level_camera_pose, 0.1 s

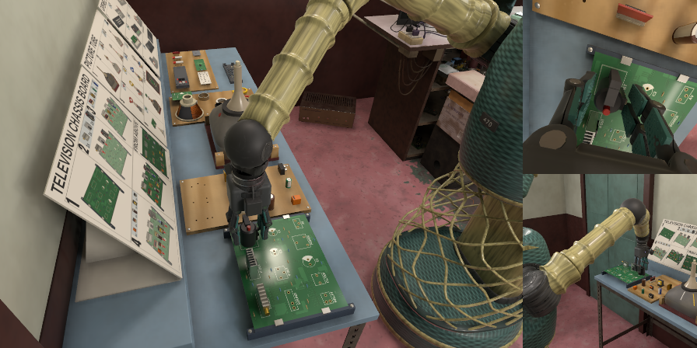R -18 599 508, 0 100 0, 97 0 25, 50. Camera 658, 1 65 76, 100 -2 0
R496650377500600500597500525050

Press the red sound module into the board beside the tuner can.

R496647377
